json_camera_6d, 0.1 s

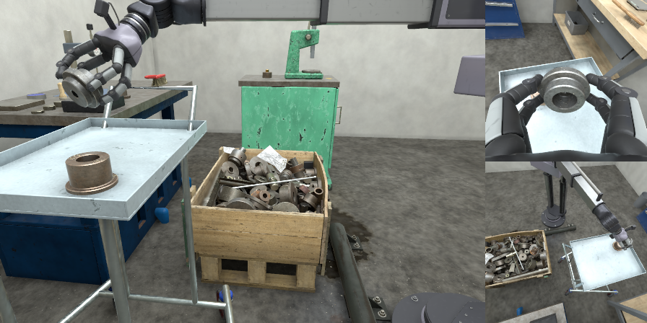R -302 -144 587, -47 80 -37, -87 -36 33, 64, tips 19 -42 146, 18 38 146, -18 40 146, -18 -45 146. Camera 868, -1 -93 -36
{"arm": {"position": [-0.302, -0.144, 0.587], "rotation": [-0.131, -0.482, -0.866, -0.872, -0.360, 0.332], "gripper": 0.064, "thumb": [0.019, -0.042, 0.146], "index": [0.018, 0.038, 0.146], "middle": [-0.018, 0.040, 0.146], "ring": [-0.018, -0.045, 0.146]}}

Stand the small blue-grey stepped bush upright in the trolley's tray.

{"arm": {"position": [-0.300, -0.119, 0.592], "rotation": [-0.106, -0.347, -0.932, -0.912, -0.339, 0.230], "gripper": 0.049, "thumb": [0.018, -0.016, 0.141], "index": [0.020, 0.002, 0.135], "middle": [-0.016, 0.001, 0.134], "ring": [-0.016, -0.005, 0.136]}}
